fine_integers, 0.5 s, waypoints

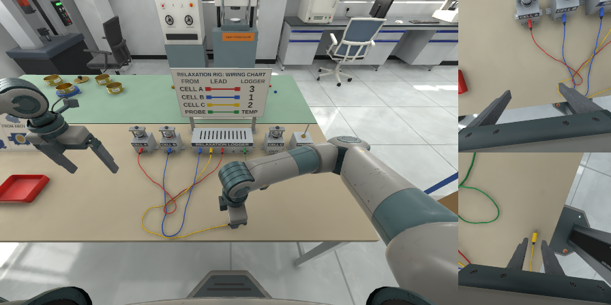R 352 -14 877, -1 0 -100, -99 -16 1, 36. L 464 450 1027, 0 0 -100, 0 -100 0, 128. Base. Head 0 49. Camera 133 3 1487, 66 0 -75, 0 -100 0
35205,-1372,87689,23917,-20320,-124,3557,46353,44962,102651,31394,19,-20,12800,0,0,0,1,8504

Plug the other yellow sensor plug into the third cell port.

35239,-1442,83502,23870,-20396,-107,3557,46371,44950,102646,31409,18,-21,12800,-5,-2,-2,6,8506
